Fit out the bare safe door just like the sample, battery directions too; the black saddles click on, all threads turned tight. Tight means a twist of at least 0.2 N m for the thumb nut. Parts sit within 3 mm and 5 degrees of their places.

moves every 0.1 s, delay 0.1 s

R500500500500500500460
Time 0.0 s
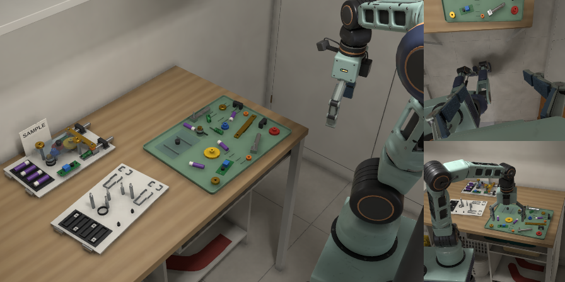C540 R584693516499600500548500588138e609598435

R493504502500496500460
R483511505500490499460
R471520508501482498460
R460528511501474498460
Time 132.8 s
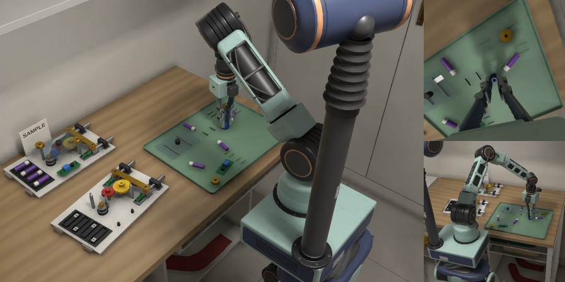C540 R510757588499600499584501554015e504634518

R500498500
R500490500
R497481497
R485474484e495484476
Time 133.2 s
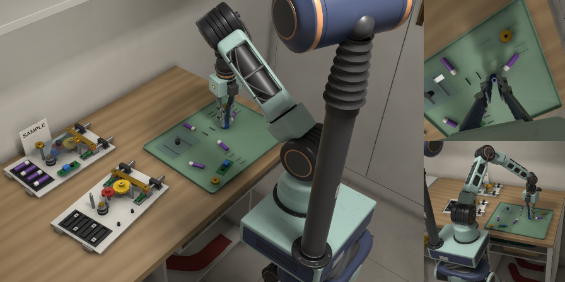C540 R509754588499600499584501554015e505632516

R472473469500499499500
R462480458
R458488453
R457493452500499500500
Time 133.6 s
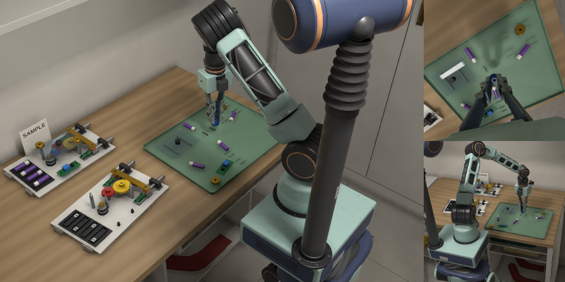C540 R496744573500600500583500555015e501623499

R455493451e492489460
R456493452e492493461
R457493453e494494464
R457493452e496495466
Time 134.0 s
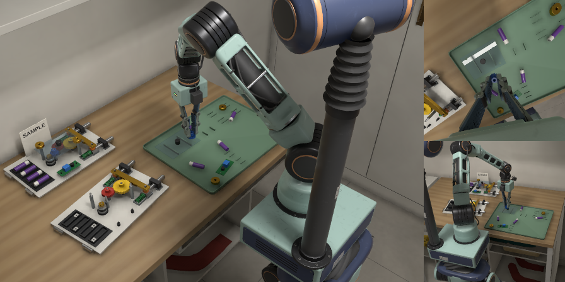C540 R477741551500600500583500556015e498619481

R456494452499499501500e496497467
R455494451
R455493451
R455493451500499500500
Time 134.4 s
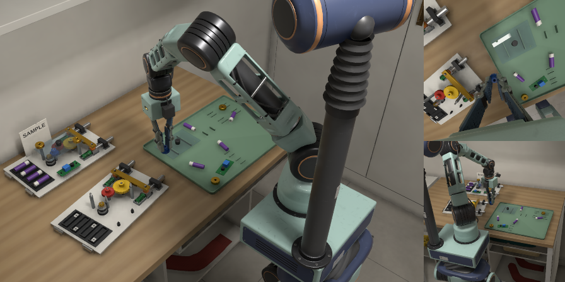C540 R458738529500600500582500557015e496618466

R455493451
R456494452e494508473
R456496452e492511474
R456502452499499501500e489515477
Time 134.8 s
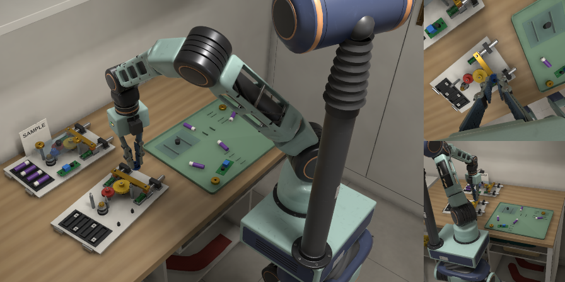C540 R438735508500600500582500557015e494622454

R460508456
R475514473
R489516489
R498510499
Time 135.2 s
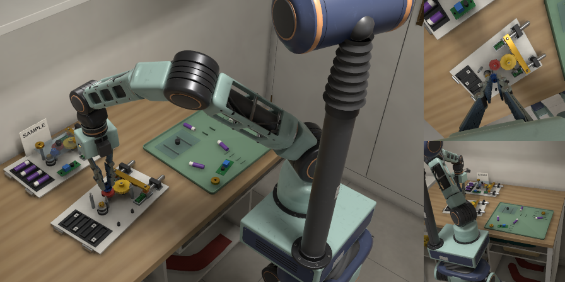C540 R424739492500600500581500558015e489628448

hold
R500500500
hold
hold
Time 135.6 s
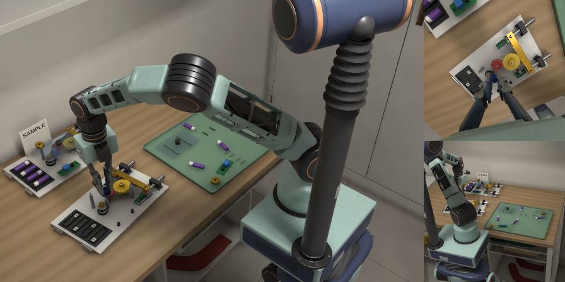C540 R424741492499600499581501558015e489628449

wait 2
R500501500
R499504500
R499505501
R499505501
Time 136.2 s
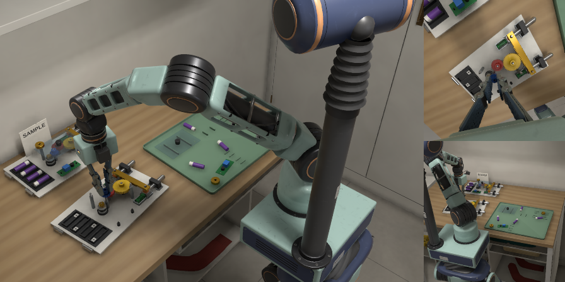C540 R424742492499600499581501558015e488629449

R499505501
R499506500
R500506500
R501506500
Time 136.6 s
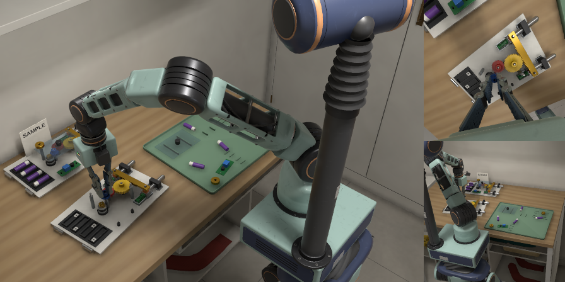C540 R424744492499600499581501558015e487630449

R500506500
R500505500
R500505500
R500505500
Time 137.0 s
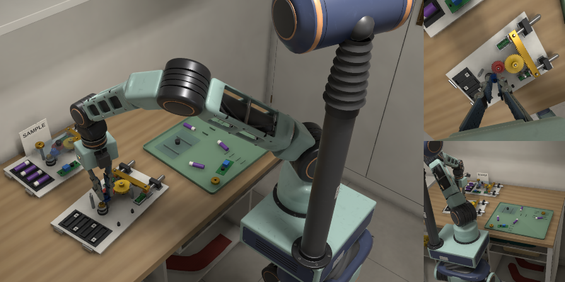C540 R424747492499600499581501558015e486631449

R500506500
R500506500
R500504500
hold
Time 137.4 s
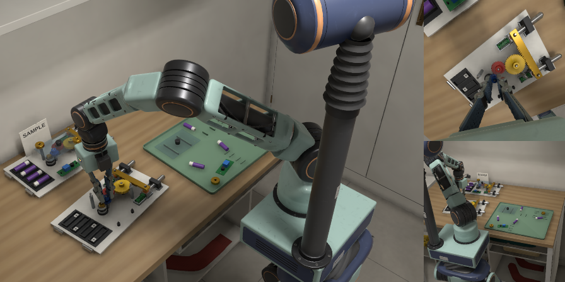C540 R424749492499600499581501558015e485632450

hold
R500500500
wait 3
R500500500500500500511
hold
hold
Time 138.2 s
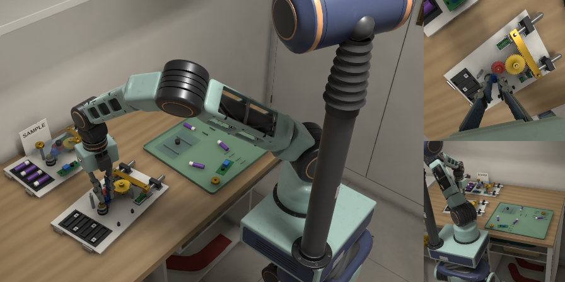C540 R424749492499600499581501558024e485632450

hold
R500497500
R500490500500500499500
R505481502499501499500
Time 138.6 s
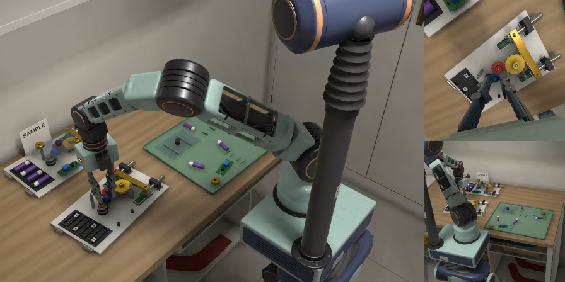C540 R424747492500600499581500558026e486631450

R516474509499506500500
R531476517499512500500
R545488524498517500500
R553499529498520500500e517481510
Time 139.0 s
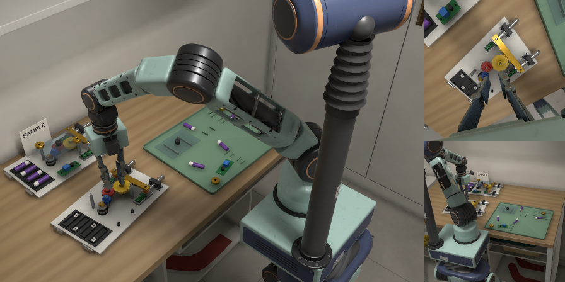C540 R436738499499600497590502544026e494622452

R556504531498521500500e514485511
R555506529499520499500
R557507531499521499500
R556507530499521499500
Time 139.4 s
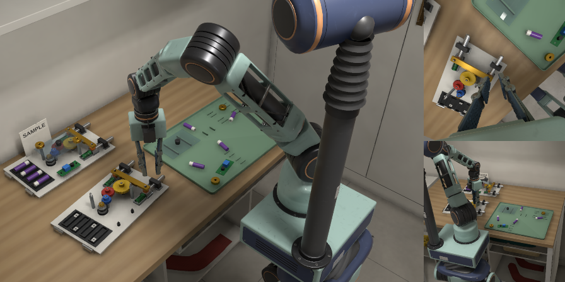C540 R461740513498600495599503513026e500615459

R557507530499521499500e506495519
R555506530499521499500e503497520
R556507530499521499500e502499523
R555507530499520499500
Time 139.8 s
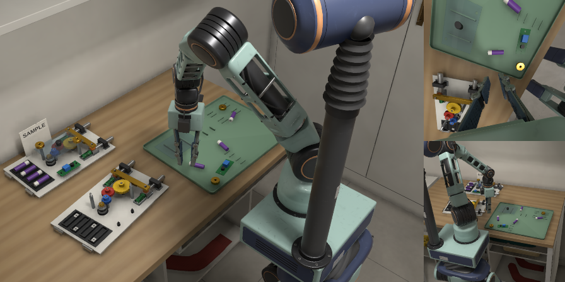C540 R486743526496600494598503481026e503613469

R555508530499521498500
R550509527499519498500
R537511520500513499500
R522509512500508499500
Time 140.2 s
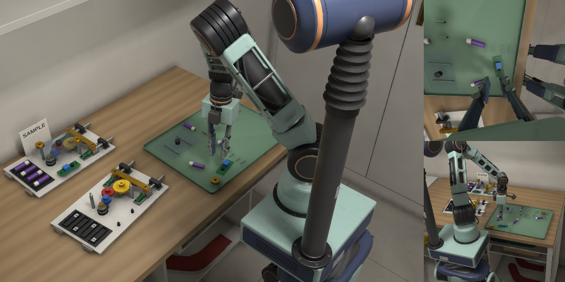C540 R507748538495600493589501455026e503615482

R510505505500504499500
hold
hold
hold
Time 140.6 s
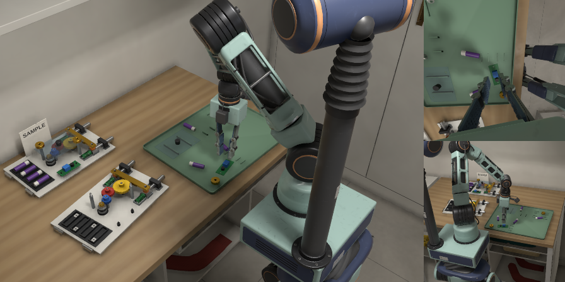C540 R509749540496600493588500452026e502616484

hold
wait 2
R501508499
R503516498e492509508
R503519499
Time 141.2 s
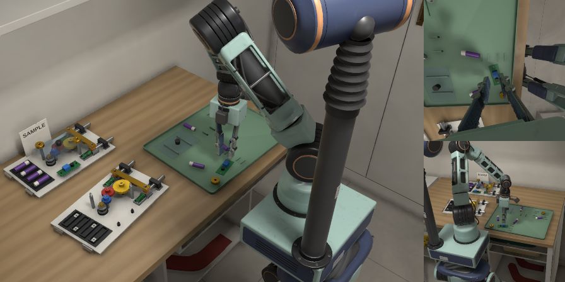C540 R509751539496600493588500452026e501618486

R501517499
R500512500
R500508500
R499504500
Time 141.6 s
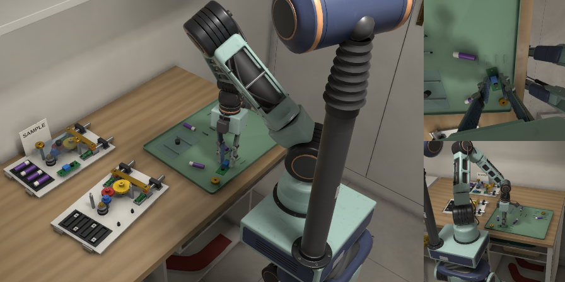C540 R510758539496600493588500452026e499621489

hold
hold
R500500501500501500482
hold
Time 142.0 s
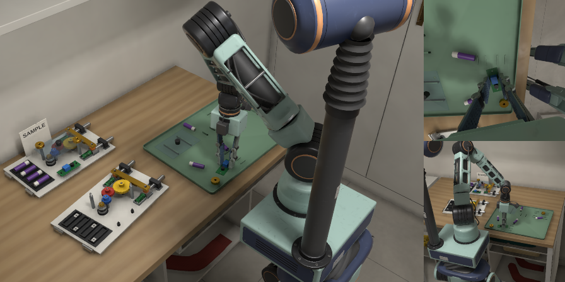C540 R510759539496600493587500451024e498621489

R501500500500500500500
hold
hold
hold
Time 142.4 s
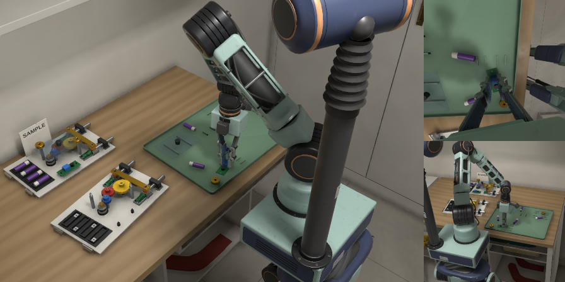C540 R510759539496600493587500451015e498621490

R499498500
R499490500
R498481498500497500500
R488471490500486500500
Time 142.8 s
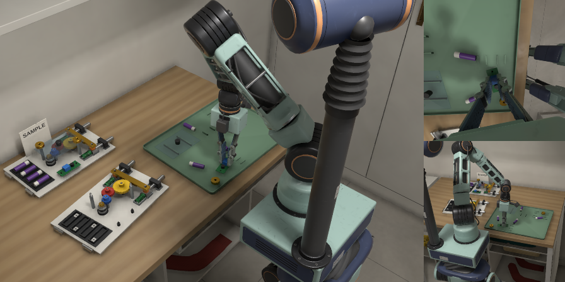C540 R509754539496600493588500453015e500618487

R477465482500473500500
R469471475500463500500e517481465
R464483471500456500500
R462492470500454500500
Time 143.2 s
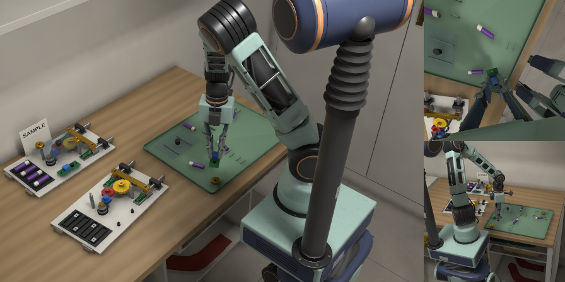C540 R497742528500600493600501503015e508610472

R461496469499454500500
R462497470499454500500
R463497470500455500500e501499486
R461497469500454501500e500500486
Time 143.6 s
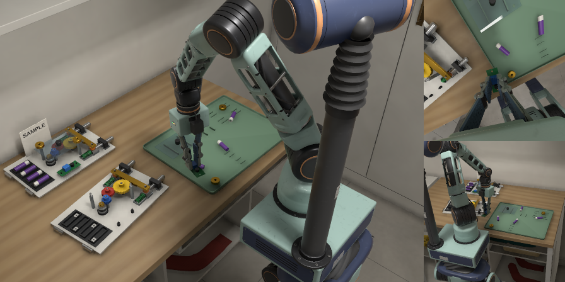C540 R480741515505600495574500568015e510608466

R461497469499454501500e498501489
R462497470499454500500
R462498470500455500500
R462498469500454501500
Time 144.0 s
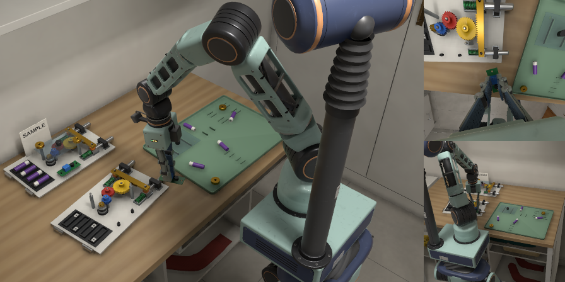C540 R463739501507600499512500599015e508609461

R463498470499455501500
R462499470499455500500
R462504470500456500500e487510492
R463516471500457501500e481515492
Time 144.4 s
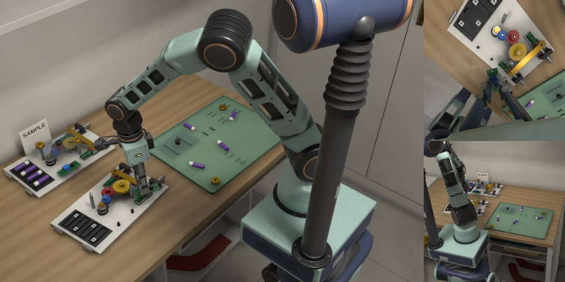C540 R447739487506600504445500583015e504613458

R468526474500461501500
R480526485500475501500
R492521494499490501500
R498511499499498501500
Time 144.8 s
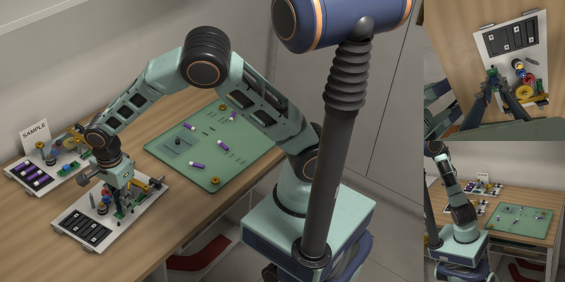C540 R437750479504600506417500555015e496619457

hold
hold
R501500500
hold
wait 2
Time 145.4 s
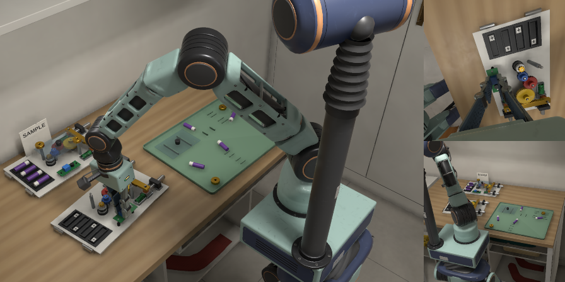C540 R437751479503600505417500556015e495620457

hold
R500502500
R499504500
R499504500
R499503500
R500504500
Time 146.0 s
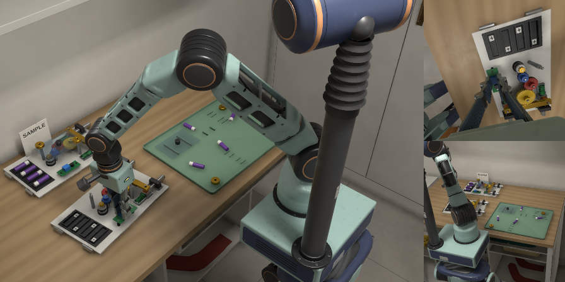C540 R437752479503600505417500556015e494621457

R500505500
R500504500
R500504500
R500504500
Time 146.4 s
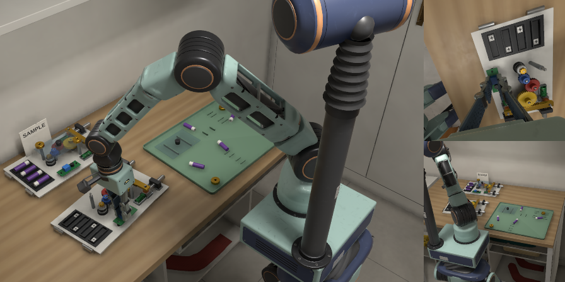C540 R437754479503600505417500556015e493622457

R500503500
hold
hold
R500501500500500500540
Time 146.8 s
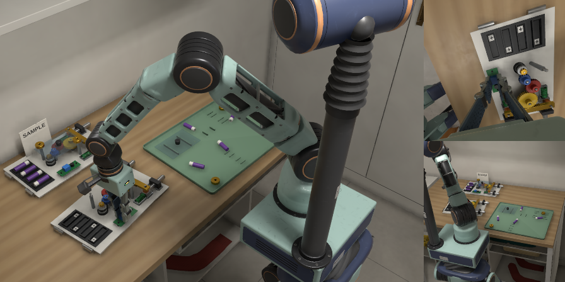C540 R437755479503600505417500556015e493622457

R500501500500500500540
R500501500500500500540
R500500500500500500537
hold
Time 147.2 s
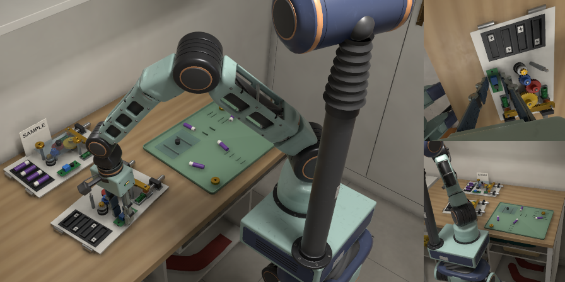C540 R437755479503600506417500556049e493622457

hold
hold
hold
R500495500
R500487500
